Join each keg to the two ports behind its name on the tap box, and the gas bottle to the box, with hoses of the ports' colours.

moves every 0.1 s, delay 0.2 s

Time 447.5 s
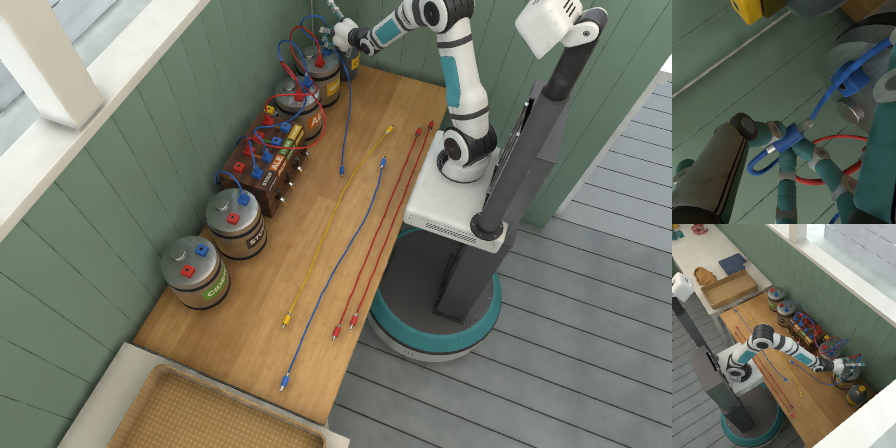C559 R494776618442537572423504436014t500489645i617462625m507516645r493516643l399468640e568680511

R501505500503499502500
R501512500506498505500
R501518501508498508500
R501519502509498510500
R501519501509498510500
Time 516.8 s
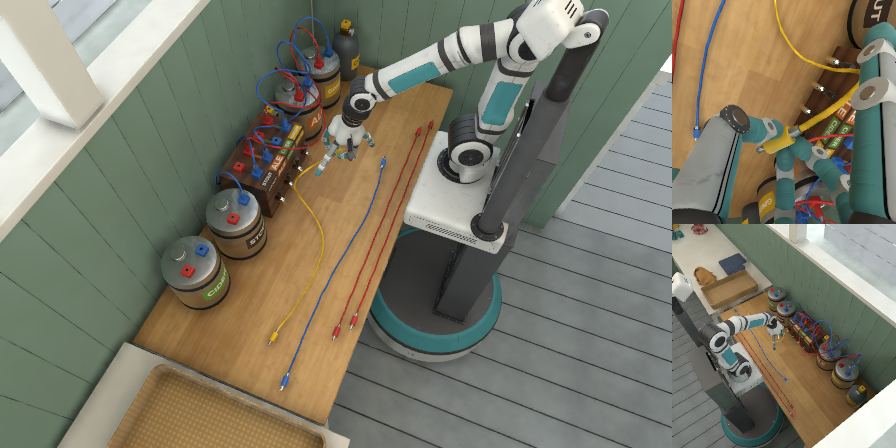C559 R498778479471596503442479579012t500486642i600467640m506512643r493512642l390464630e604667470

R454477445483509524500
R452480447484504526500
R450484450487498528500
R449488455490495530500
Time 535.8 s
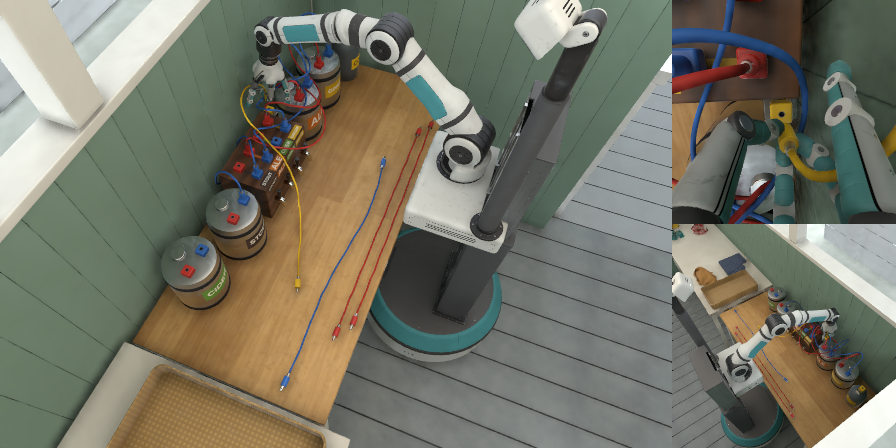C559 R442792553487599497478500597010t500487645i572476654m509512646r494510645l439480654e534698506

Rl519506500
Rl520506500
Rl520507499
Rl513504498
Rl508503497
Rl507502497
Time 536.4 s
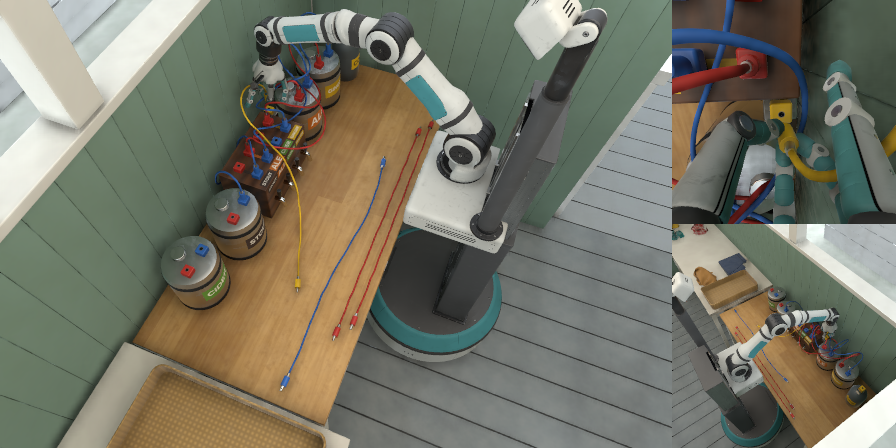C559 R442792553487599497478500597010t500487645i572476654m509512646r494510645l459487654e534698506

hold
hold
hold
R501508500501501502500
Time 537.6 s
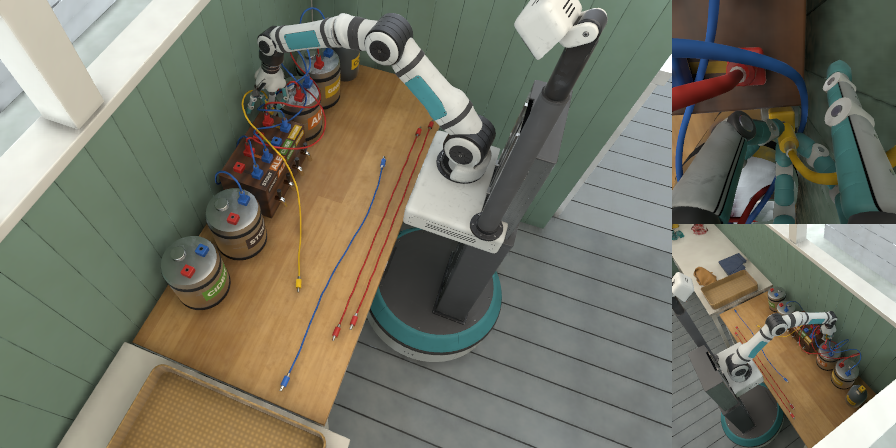C559 R442799553484599499479498598010t500487645i572476654m509512646r494510645l467489650e534699506

hold
hold
hold
R502503500
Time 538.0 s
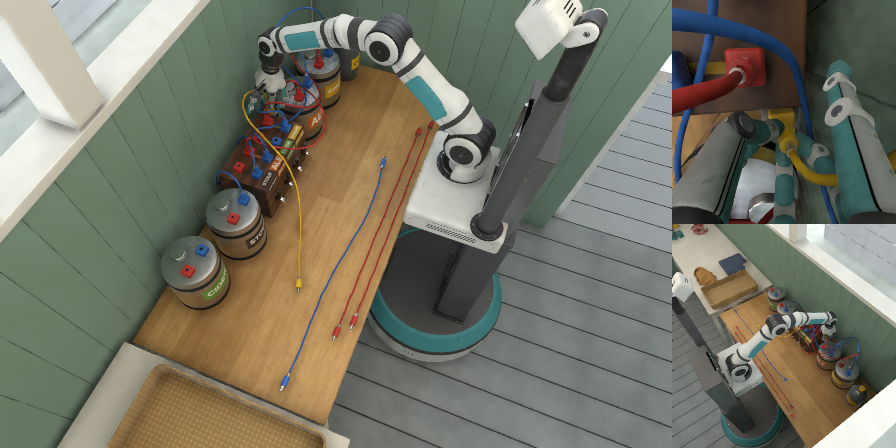C559 R442800553484599499479498598010t500487645i572476654m509512646r494510645l467489650e534699506

hold
hold
R501509500
R501515500
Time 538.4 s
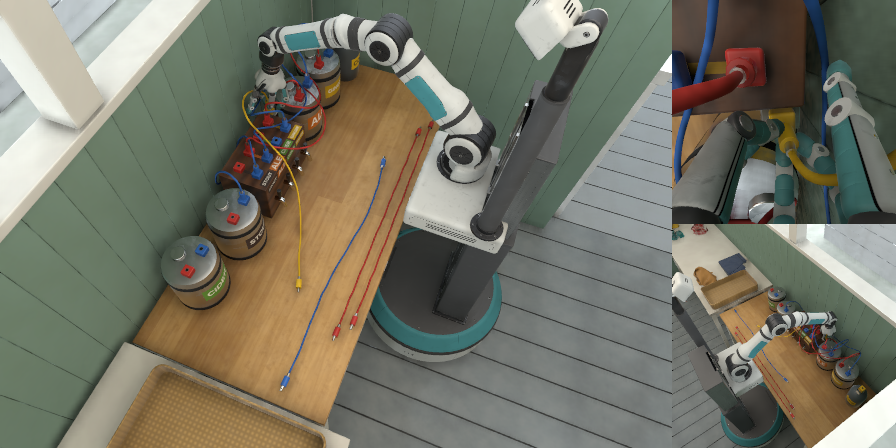C559 R442800553484599499479498598010t500487645i572476654m509512646r494510645l467489650e534699506

R501519500
R502521500
R502520500
R501516500l505502496
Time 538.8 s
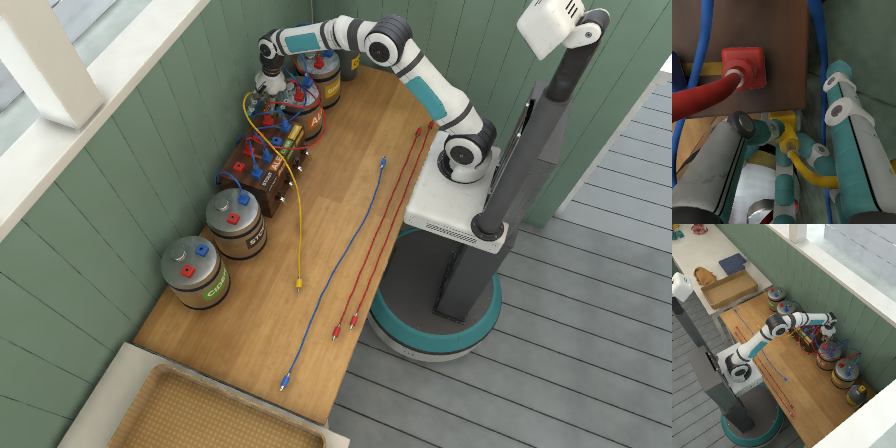C559 R442802553483599499479497598010t500487645i572476654m509512646r494510645l467489650e533700506

R501512500
R501508500
R501504500
R501500500
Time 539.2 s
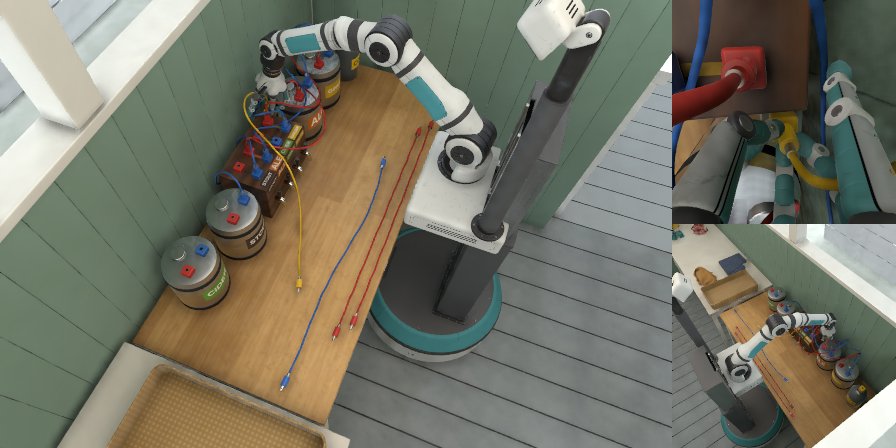C559 R442802553483599499479497598010t500487645i572476654m509512646r494510645l472491647e533700506

R501500500
R501500500
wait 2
Rt500505494i509497497m501502498r497504499l492497500
Rt500487497i502500499m506508500r494508500
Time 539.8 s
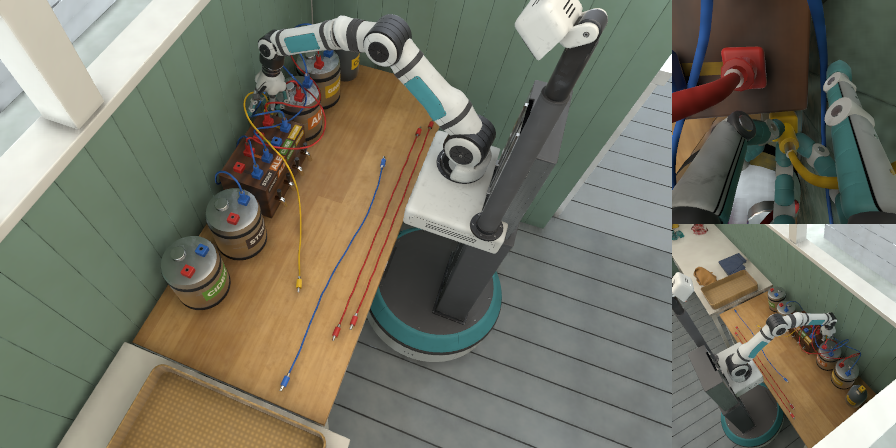C559 R442802553484599499479498598010t500487645i572476654m509512646r494510645l473491646e533700506

hold
Rt500487496i495502501m506508499r494508499l497499500
Rt500482502i491503502m506508499r494508499
Rt500487504i490503502m507511500r493509500
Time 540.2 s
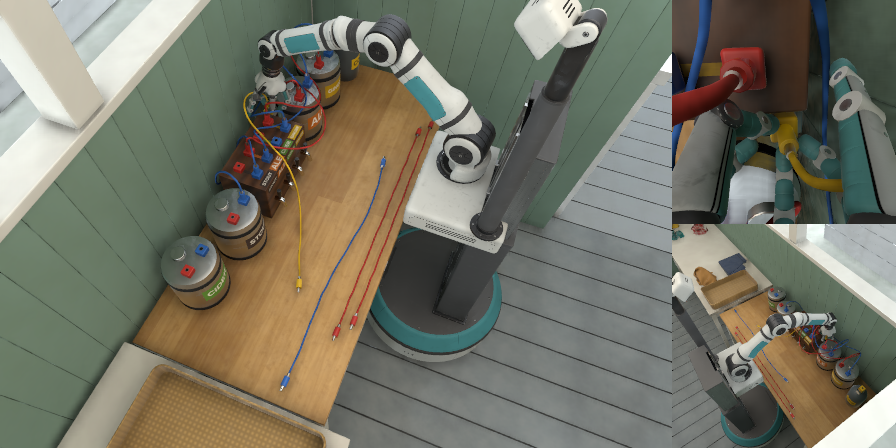C559 R442802553484599499479498598027t500477642i573476653m514518645r489516645l465489646e533700506

Rt500492505i491503501m506509502r491512502
Rt500499503i493502500r493509503
Ri494502500
Rt500500501i493502500
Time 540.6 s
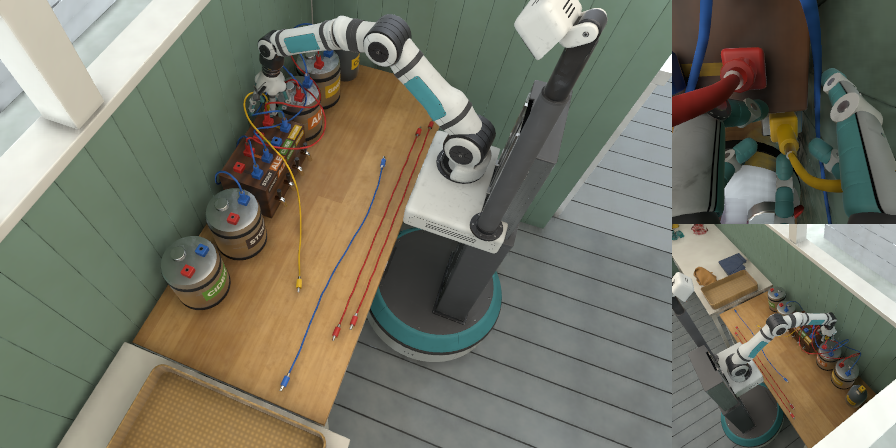C559 R442802553484599499479498598055t500463646i562480655m521529646r481527645l465489646e533700506

Ri492502499
Ri493502499r497502501
Ri493502499r496503501
Ri493502498r494504501
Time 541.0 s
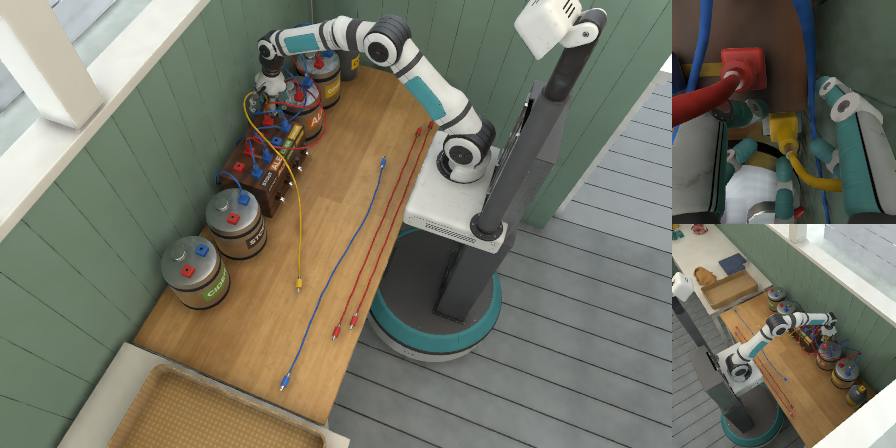C559 R442802553484599499479498598056t500463646i554482654m522530646r480529646l465489646e533700506

R502494501i493502498r493504501
R502480501i493502498r492504501
R502464501i493503497
R501451500i493503497r501499500
R501446500i494502497r504497499
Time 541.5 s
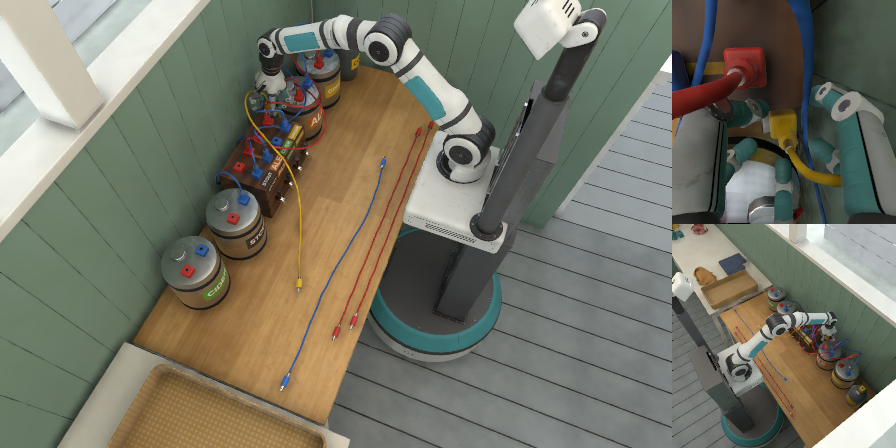C559 R442799553484599499479498598060t500463647i546485652m522530646r475532647l465489646e534699506

R501446499i494502496
R500456500r503498499
R500476500i497501498r502499500
hold
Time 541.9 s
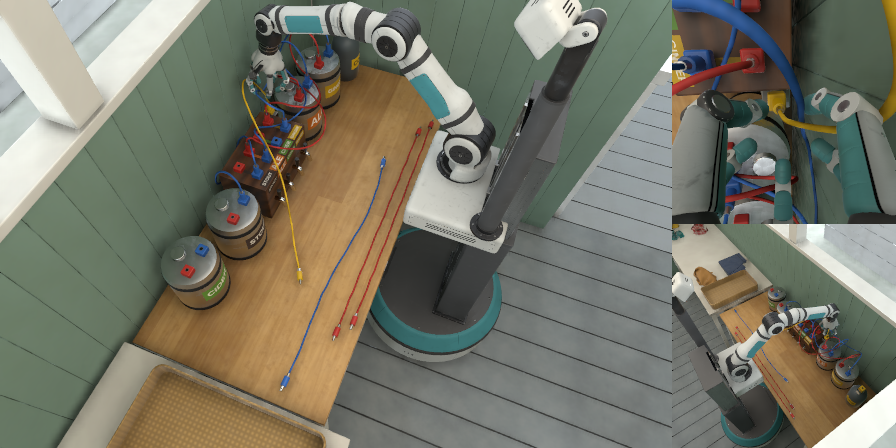C559 R443778553484599499479498598059t500463647i538488648m522530646r477531647l465489646e538693503

hold
hold
R502499500
hold
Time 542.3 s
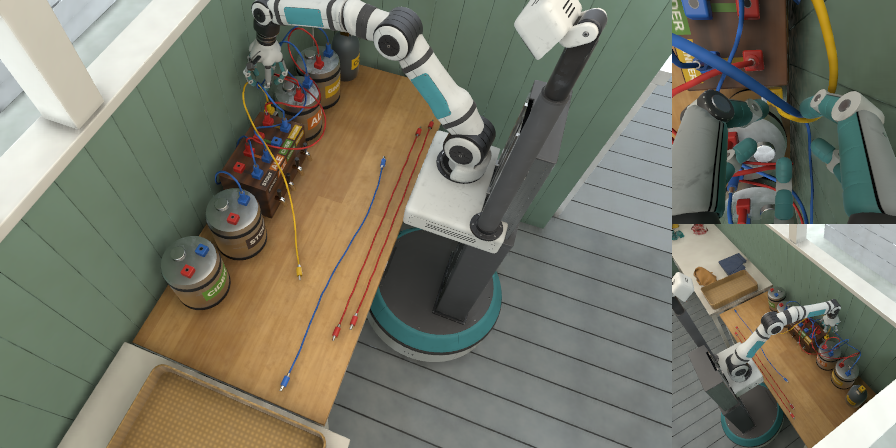C559 R442772553484599499479498598058t500463647i536488647m522530646r478530647l465489646e539693503

Rt500501500i518494504r501499500l481494504
R501492500t500504500i577475482m498497500r503496500l422475483
R501481500501500500500t500508500m496494500r505493500
R503467496504498499500t500510500m494492500r506491500
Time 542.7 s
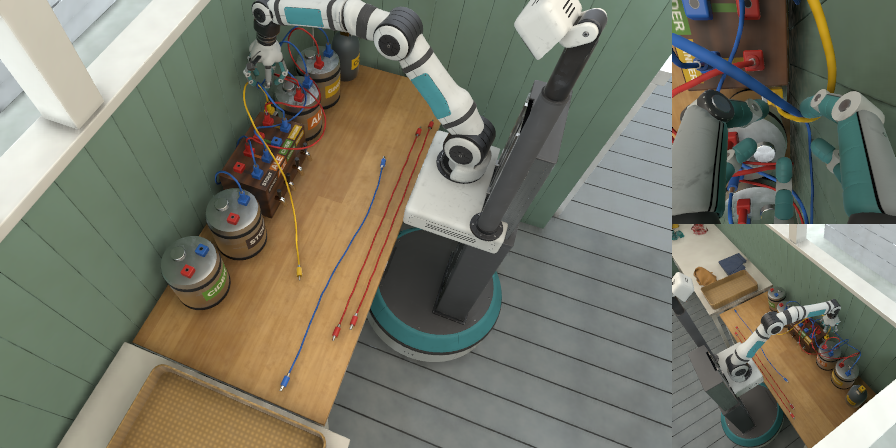C559 R442772553484599499479498598057t500464647i545485650m522530646r479530647l456486649e539692503

R505457489508494497500t500510500m493491500r504494500
R512465474509482497500t500505500m497496500r503495500
R519482458507469498500t500504500m497496500r503496500
R523494450506462499500t500505498i500500501m498496499r504495498l499499499
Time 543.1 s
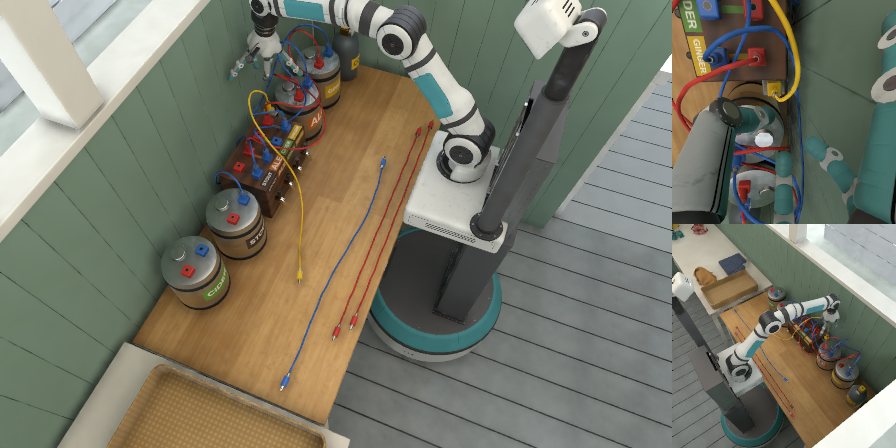C559 R443760551486599504475493597039t500473647i611464631m517523646r484522647l390464632e541689499

R523498450505460499500t500501500i501500500m500499500r501499500l498499498
R523500451505460498500m499499500
R522500452504460498500r500501501
R522500453504460498500
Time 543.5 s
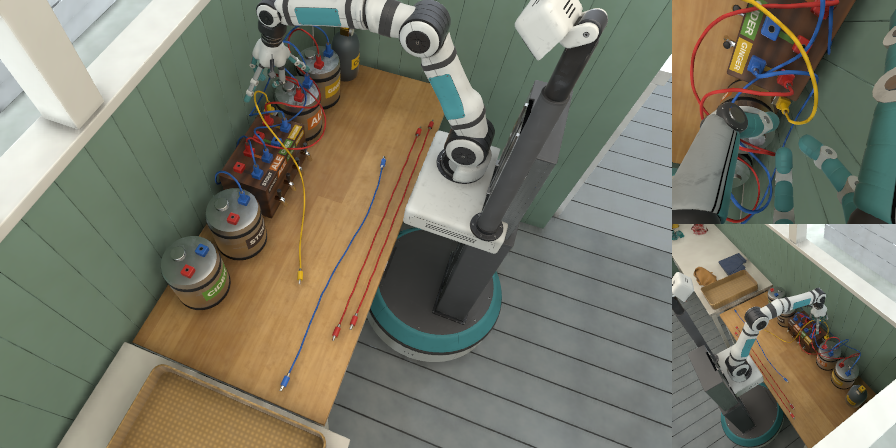C559 R451756532485599507431485571028t500479646i613463629m514519646r487518646l388464630e553678488

R521501454505460499500
R521502454505460499500
R520503455505460499500
R520504455505460498500
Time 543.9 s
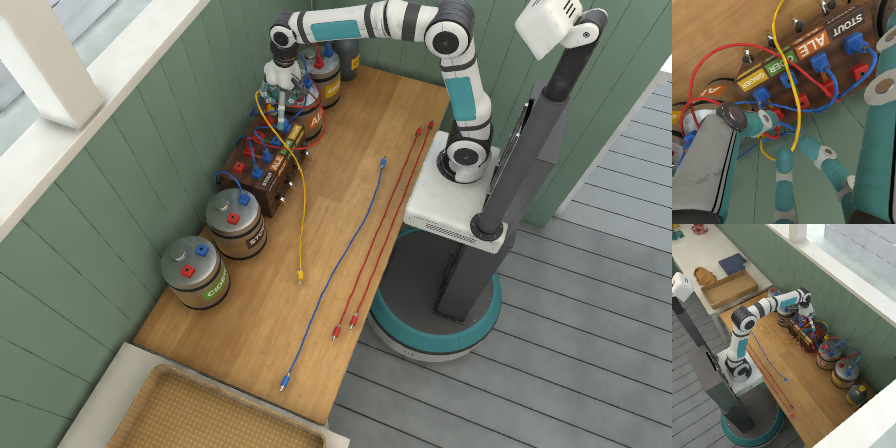C559 R461757509483598505402483512030t500477647i612464630m513519646r487519647l387463629e568670477

R519504456505460499500
R519505457504460499500
R518506457504460499500
R517507458505460499500
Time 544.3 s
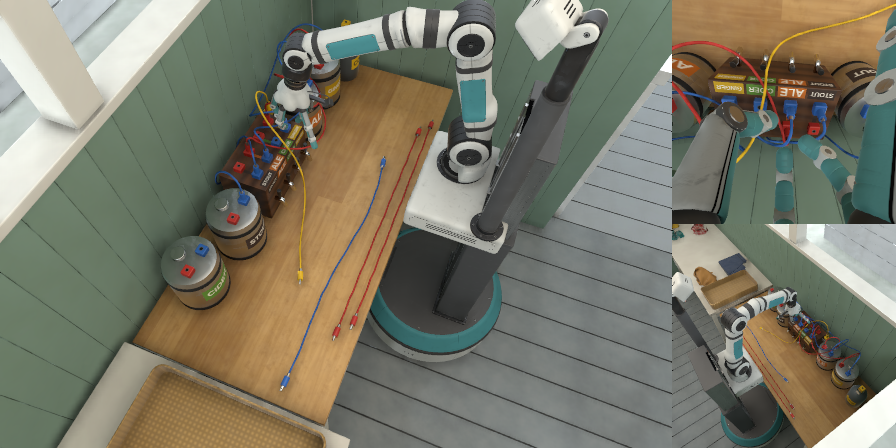C559 R468759489483598503412486454030t500477647i612464630m513519646r487519647l387463629e577668473

R516508458505460500500
R515509459504460500500
R515510460504460500500
R514512461505460501500
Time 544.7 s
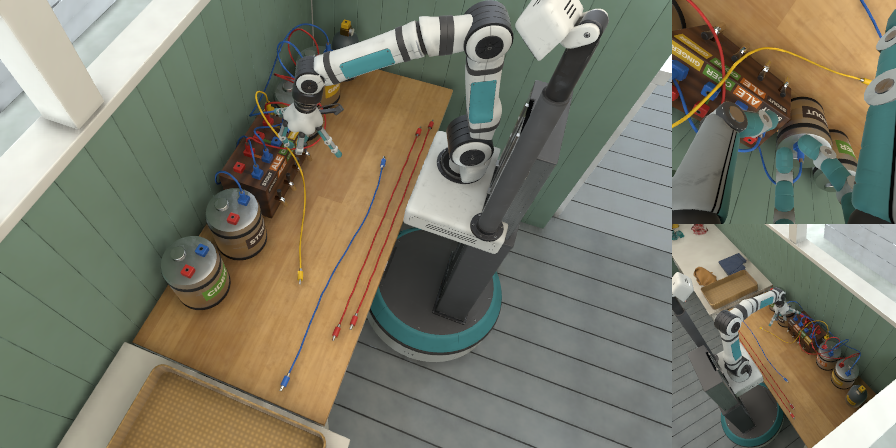C559 R474762473483598501447491416030t500477647i612464630m513519646r487519647l387463629e581667471

R513513461505460501500
R512514461505460501500
R510515462505461501500
R509517463505461501500
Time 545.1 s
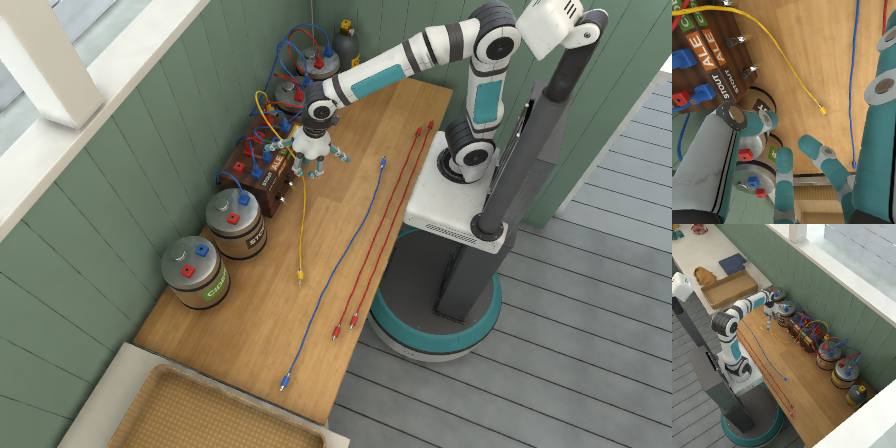C559 R479767456482598498503499400030t500477647i612464630m513519646r487519647l387463629e584667470

R508519463504460500500
R505523463504460500500
R503526463505460500500
R499531464505460500500
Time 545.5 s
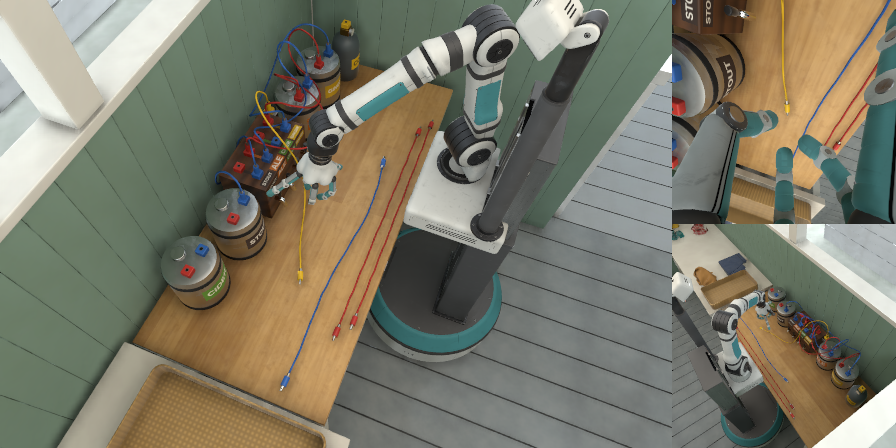C559 R483776437484599495564507423030t500477647i612464630m513519646r487519647l387463629e579668466

R494537464505460499500
R486546467505464498500
R478554471504469497500
R474559479503479496500
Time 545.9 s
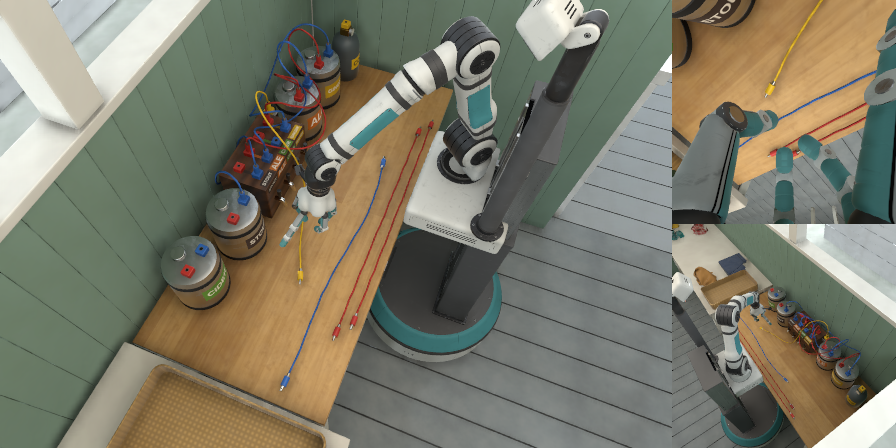C559 R482788423487599495593510466030t500477647i612464630m513519646r487519647l387463629e568671460

R473558488503489496500
R482549495502496497500
R493539500500499499500
R500523502
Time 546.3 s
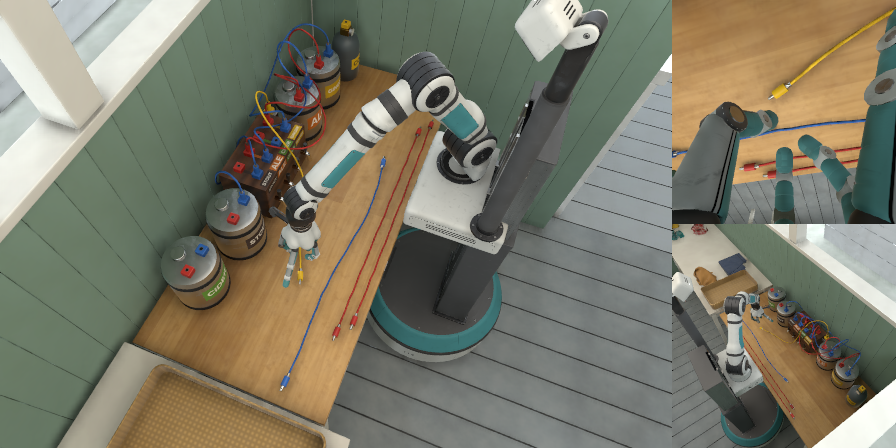C559 R471815413496600499600504500030t500477647i612464630m513519646r487519647l387463629e542687446

hold
hold
hold
hold
